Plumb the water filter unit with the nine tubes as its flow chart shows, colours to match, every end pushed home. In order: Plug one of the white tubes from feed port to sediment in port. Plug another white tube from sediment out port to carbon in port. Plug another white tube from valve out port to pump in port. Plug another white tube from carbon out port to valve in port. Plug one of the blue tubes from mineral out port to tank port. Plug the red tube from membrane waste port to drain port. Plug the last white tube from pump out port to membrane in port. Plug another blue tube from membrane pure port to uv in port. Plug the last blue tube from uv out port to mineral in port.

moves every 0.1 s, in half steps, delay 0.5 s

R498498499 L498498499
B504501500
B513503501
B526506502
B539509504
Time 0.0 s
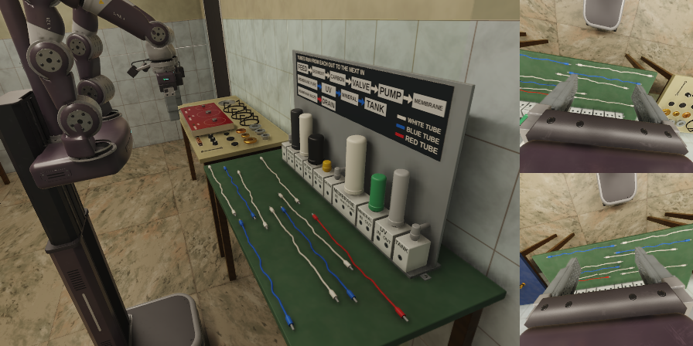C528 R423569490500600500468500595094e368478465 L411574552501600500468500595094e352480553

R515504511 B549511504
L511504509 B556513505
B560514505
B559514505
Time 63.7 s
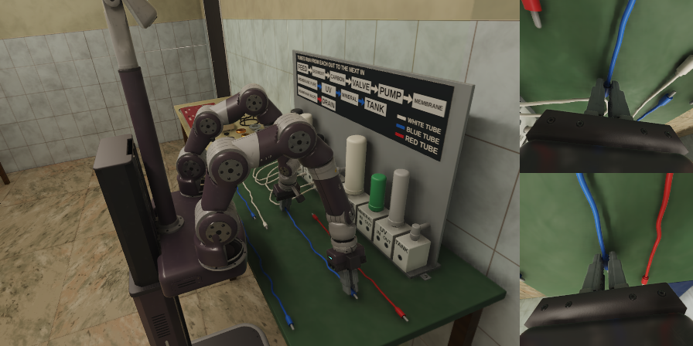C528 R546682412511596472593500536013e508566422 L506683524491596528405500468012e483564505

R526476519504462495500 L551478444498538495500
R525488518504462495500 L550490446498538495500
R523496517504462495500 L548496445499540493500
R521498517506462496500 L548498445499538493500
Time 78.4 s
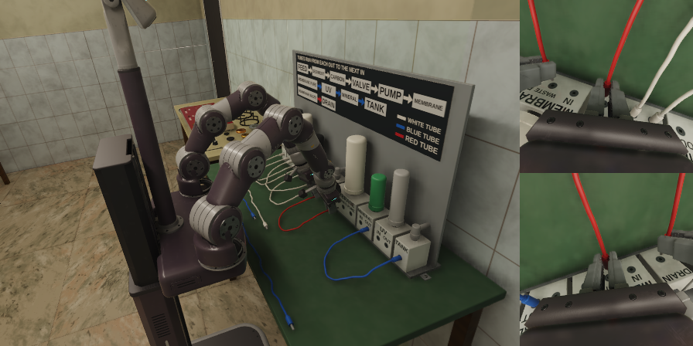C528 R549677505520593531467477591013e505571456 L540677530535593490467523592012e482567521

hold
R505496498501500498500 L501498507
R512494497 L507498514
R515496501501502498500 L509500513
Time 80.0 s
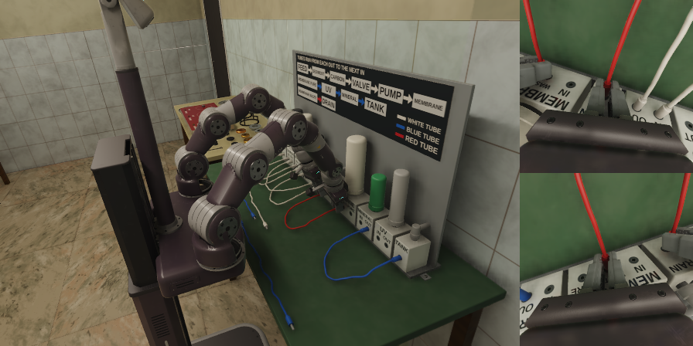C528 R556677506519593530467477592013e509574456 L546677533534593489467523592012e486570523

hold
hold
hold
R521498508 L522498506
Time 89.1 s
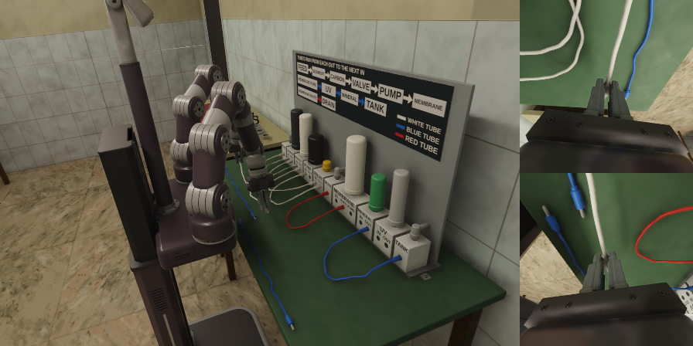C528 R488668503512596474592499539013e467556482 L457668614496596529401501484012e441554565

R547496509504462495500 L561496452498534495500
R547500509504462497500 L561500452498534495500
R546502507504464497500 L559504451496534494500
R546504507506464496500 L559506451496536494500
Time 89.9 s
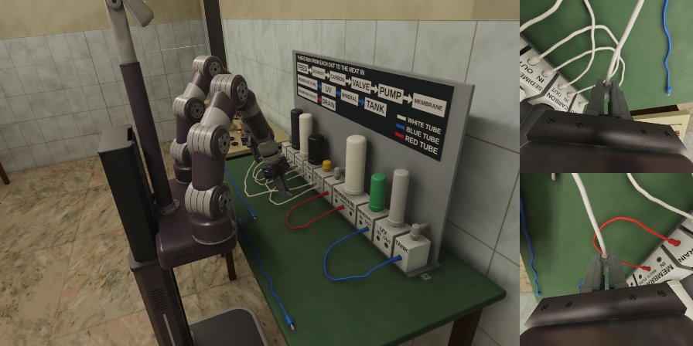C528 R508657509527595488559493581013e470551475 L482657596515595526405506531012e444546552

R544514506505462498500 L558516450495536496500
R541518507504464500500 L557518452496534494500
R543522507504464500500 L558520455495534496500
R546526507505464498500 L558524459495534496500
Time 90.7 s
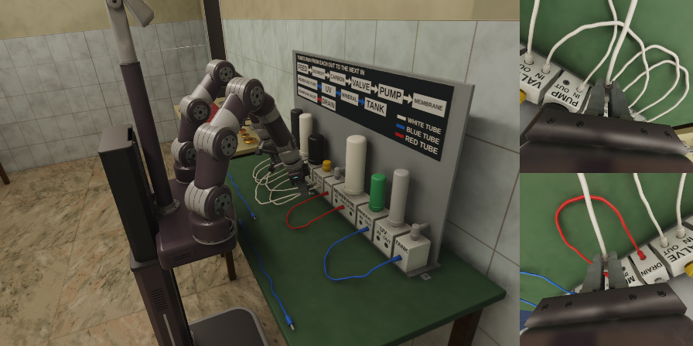C528 R527663513529595511508486599013e482554473 L506663576530595510433513573012e456551549

R528534507504480500500 L535532492497518496500
R512516503503488499500 L517518497499510497500
hold
R496498498
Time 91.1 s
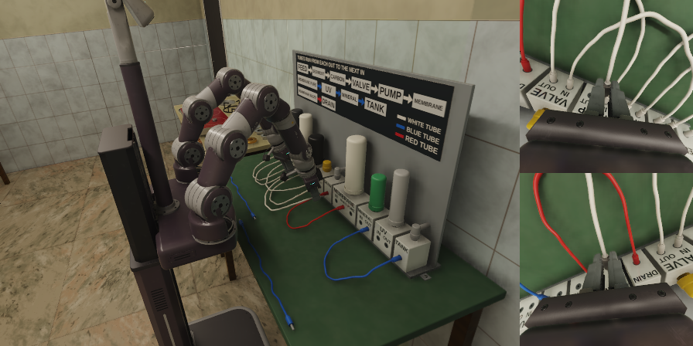C528 R538670515525595521482483597013e492560475 L519670569533595500453516587012e464560550

hold
hold
R508498497 L505498504501500498500
R515496496501500498500 L509494509
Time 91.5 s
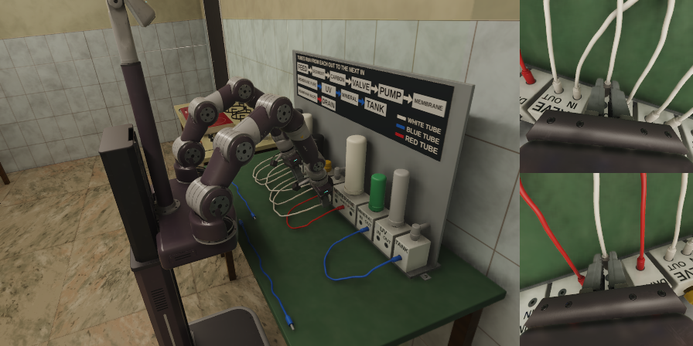C528 R545677516521594527467481592013e500568475 L527678567533594493466519592012e471568552

R516496499 L512496508501500498500
R514498502 L514498507
R513498504 L515498505
R515498505 L513496504
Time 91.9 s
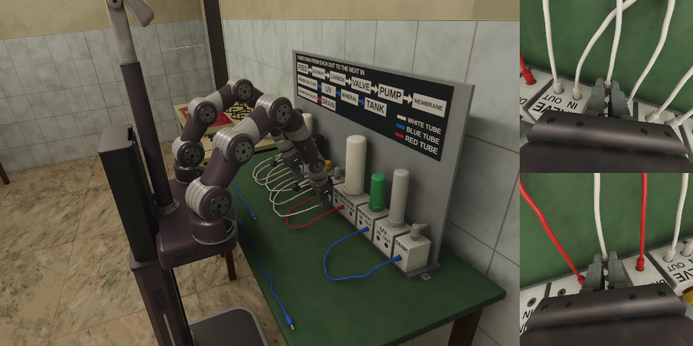C528 R545677516521594527467481592013e500568475 L527678567533594493466518592012e471568552

R515498505 L516498503
R520498505 L518498504
R525498508 L525498508
R532498511 L532496511
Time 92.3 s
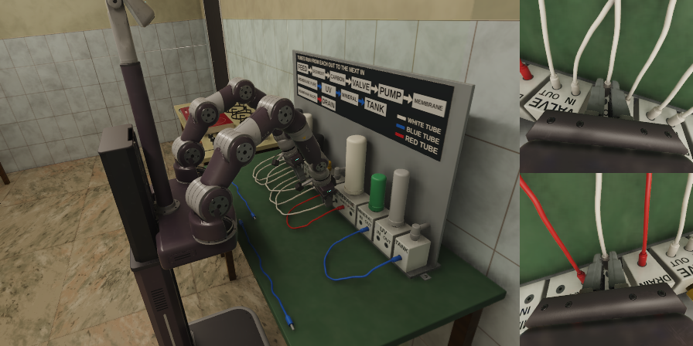C528 R548677516522594527466481592013e501569475 L530677569534594494466518592012e472569553

R532498511 L532498511
R536498513 L536496513
R540498515 L540498515
R541498516 L542498514
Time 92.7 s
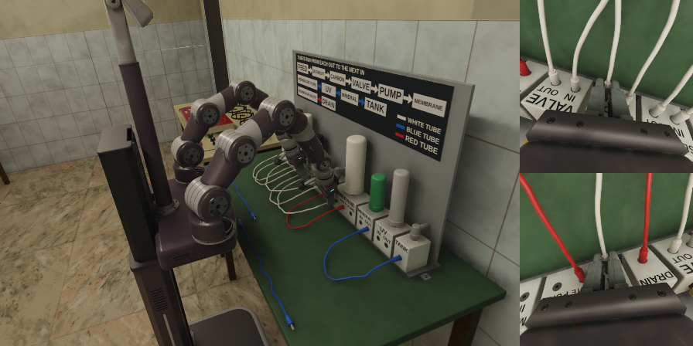C528 R551677517521594527466481592013e503570475 L532677570533594493466518592012e473570554

hold
hold
R536498513
hold
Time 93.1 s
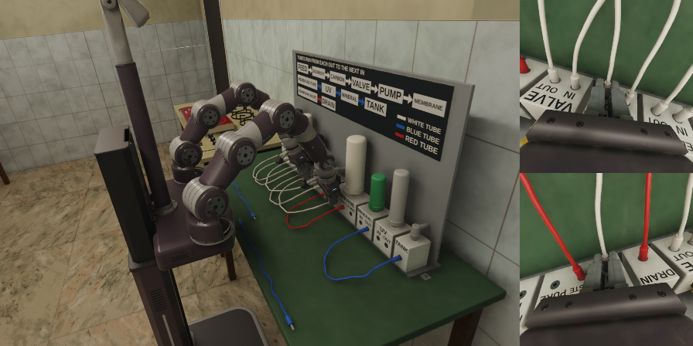C528 R552677518519595526466481592013e505573475 L533677570531595492466519592012e475572554

R532498511 L532498511
R521500508 L522498506
R509500504 L510500503
R500500500 L501500498
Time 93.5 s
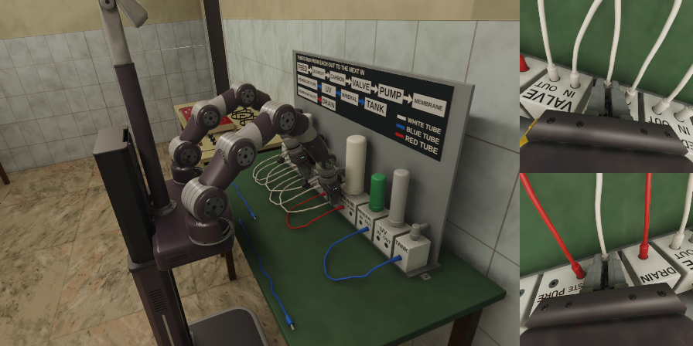C528 R553677518518595526466481592013e505574476 L534677571531595492466519592012e476573555

R493502497 L493500497
R491502496 L493500497
hold
hold
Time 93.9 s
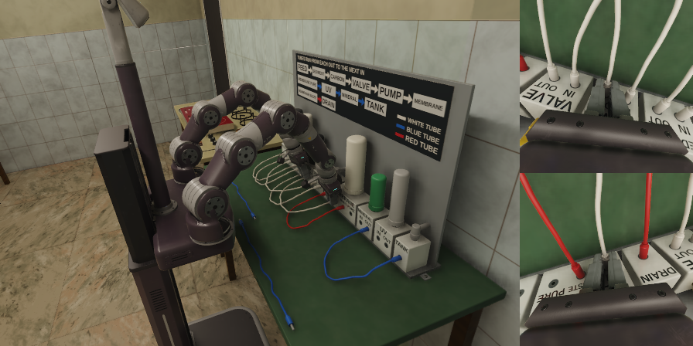C528 R553677518520594526466481592013e505573476 L534677571532594493466519592012e476573555

R493502497499500502510 L495500496500500500510
R495502497499500502509
R498498499 L495500496
R498494499500502500500 L497494501500498500500
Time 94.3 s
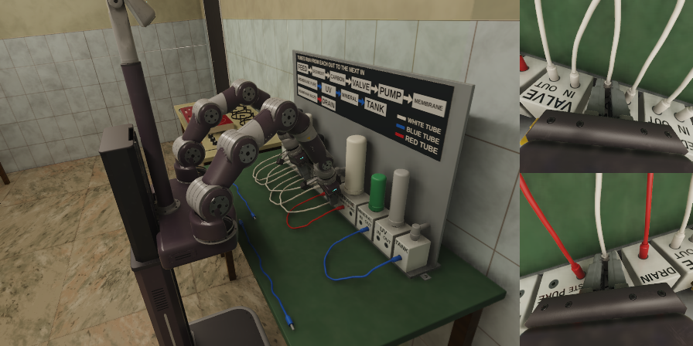C528 R553677518522594528466481592013e503571475 L534677571534594494467518592012e474570554

R489482495500510500500 L488478503500492500500
R478468491498518499500 L471460508502482501500
R458462491498526499500 L448450519502472501500
R442462492496534498500 L430452530502466501500
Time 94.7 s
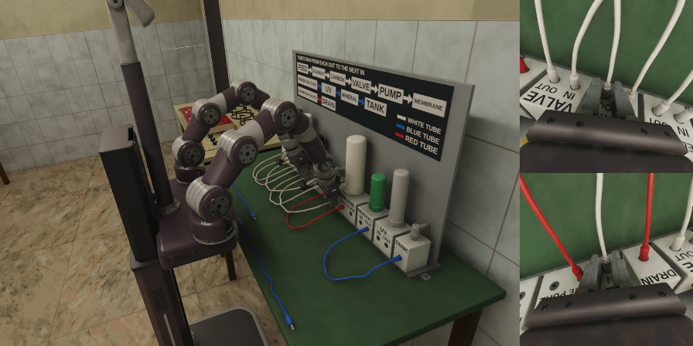C528 R552677518522594527467481592022e503571475 L534677570535594494467519592022e474570554

R433468496496538500500 L418460540503462504500
R432476498495540502500 L413470547505462504500
R429484499495540502500 L409478549505462504500
R427488500494540499500 L409484551504462506500
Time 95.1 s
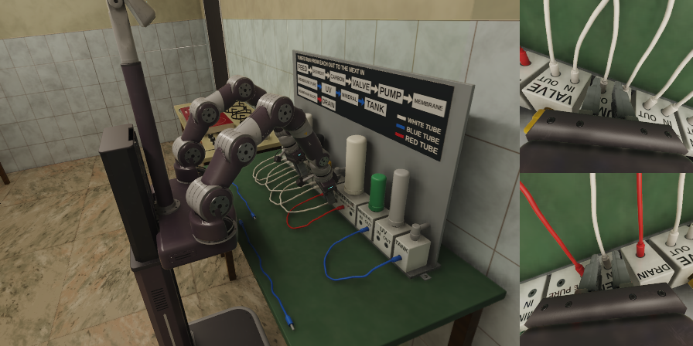C528 R549673517524594524475482595022e500567475 L530672572535594497458518589022e471566553

R425490499493540501500 L404488556504462506500
R422492500495540502500 L401492559504462506500
R421496502495538502500 L398496559504460506500
R421498502494538504500 L400498560504460506500
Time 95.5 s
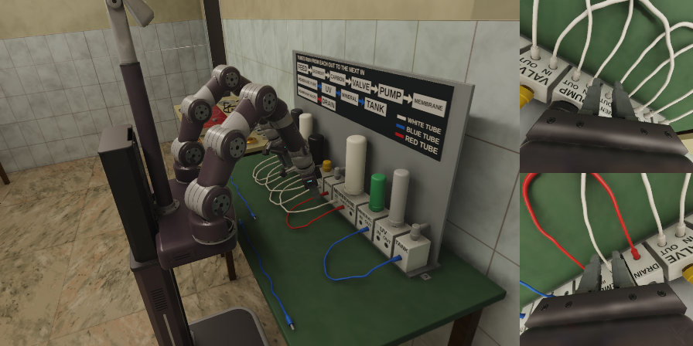C528 R535667516530594514502485599022e489559476 L513664581533594509436516575022e459556552

R422500500496540505500 L400502560504462506500
R422504500496540505500 L400504560503462508500
R425506499496540505500 L402506559501462507500e471504533
R427508500496540505500 L404508560502460505500e470508534
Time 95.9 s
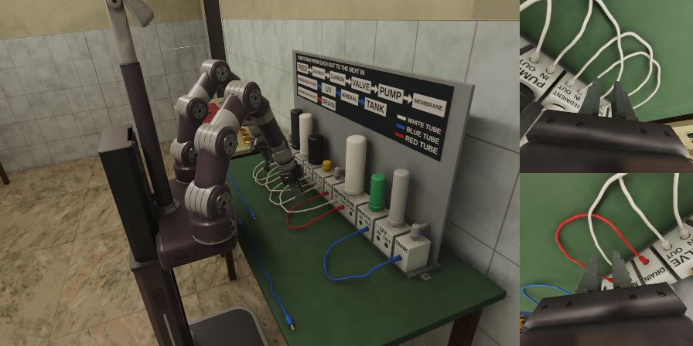C528 R519665517532595501530488595022e478557479 L493662593526595519417512554022e450550555

R428512501496540505500 L407512559502460505500e473514533
R428518501497540507500 L410518558501460507500e475520537
R431522500497540507500e491508514 L412524557501462507500e475528537
R436526500497538505500e486514533 L416530555501462507500
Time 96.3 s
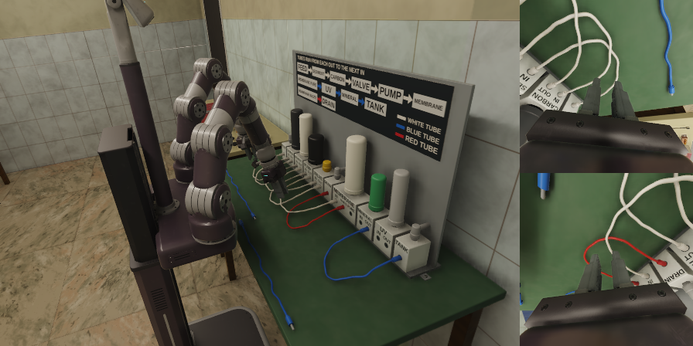C528 R503665518529595489556492582022e470557483 L472663606516595526405508529022e443549559

R439534497497540505500e486522533 L420538550501462507500e487522527
R444538497497538505500 L426542547501462507500
R456536499500530504500 L442542537500470504500
R470526499501522503500 L461532526501478503500
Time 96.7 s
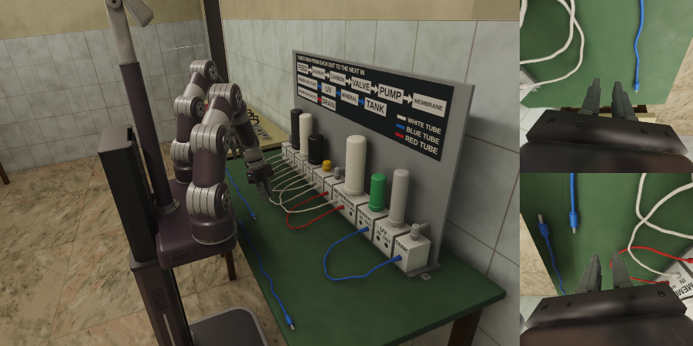C528 R488668518522595479577496563022e465559488 L453667618505596528400505501022e437552567

R484516497501512503500 L479516512501488503500
hold
L499498497
hold
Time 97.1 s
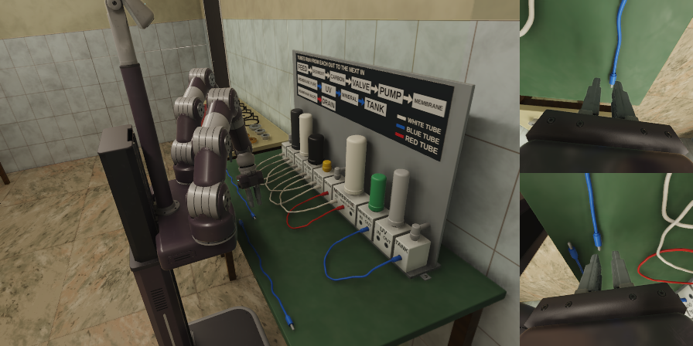C528 R476676518512595472592500540022e462564494 L437675629494596528403501474022e432560576

R500500500 L500502500
R498512504 L500512500
R497524507500498500500 L502524501500498500500
R497530505 L502530501
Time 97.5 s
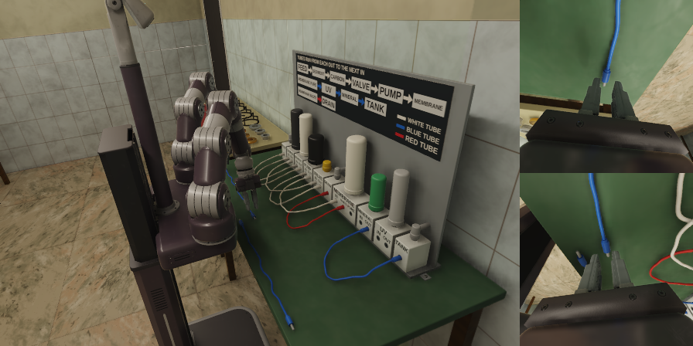C528 R473679518509596472594500533022e461566496 L433679631491596527405500467022e431564580

R499530502 L501528498
R501526498 L499524497
R500522496 L497520496
R499512497 L497512496
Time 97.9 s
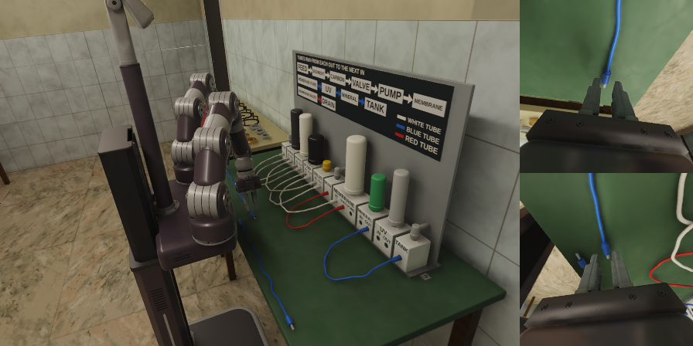C528 R473681519509596472594501533022e461567497 L434681632490596527405500467022e431566581

L499502497
hold
hold
R498500499501500498478 L499502497500500500477
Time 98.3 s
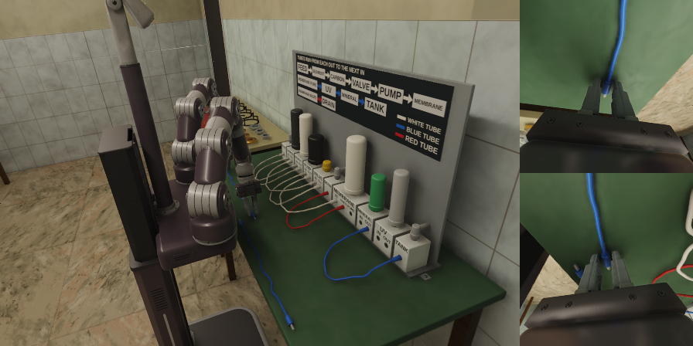C528 R473687520509596472594501534022e462572500 L434687632490596527406500467022e432571583

hold
hold
hold
hold
hold
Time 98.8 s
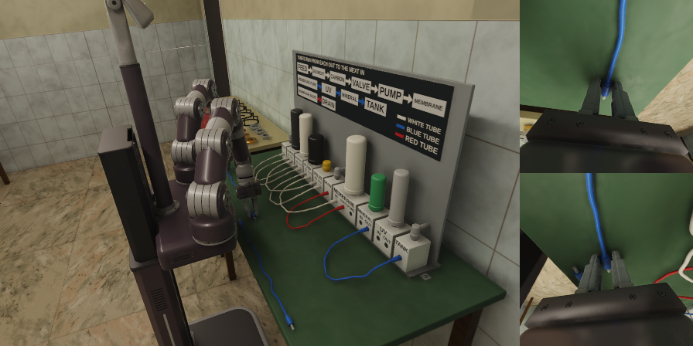C528 R473688520509596472594501534022e462573501 L434688632491596527406500467022e432572583

R501474498499498502500 L500480496500502500500
R503446495499496502500 L503454493500504500500
R510418489500492500500 L512424484502508501500
R517400484500486500500 L520410468500514500500
R527402477501482498500 L533412449501518498500
R536414471501478498500 L548422437499522497500
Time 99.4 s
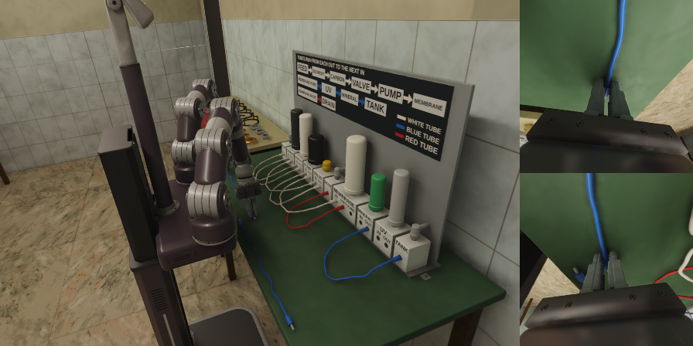C528 R473688520510596472594500534013e461573501 L434688632491596528406500467013e432572583

R544434468501476498500 L558440426499524497500
R550450466499476497500 L564458418499524497500
R553464464500474496500 L569470413497526496500
R556474463502474496500 L571480412497526496500
